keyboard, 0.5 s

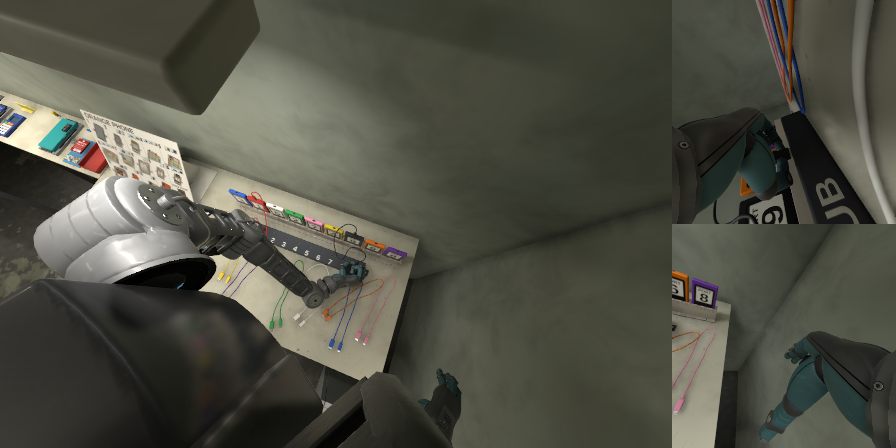R 232 713 -212, -1 100 -1, 80 1 60, 96, tips 15 -12 123, 21 106 124, 4 106 125, -13 107 122. L 87 920 153, 39 28 88, -92 5 39, 2, tips 16 -35 105, 18 -59 108, 7 -45 63, -10 -43 56. Base. Camera 971, 0 95 31, 100 0 0

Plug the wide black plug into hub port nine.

L> a2 f2 e3 l1 x2
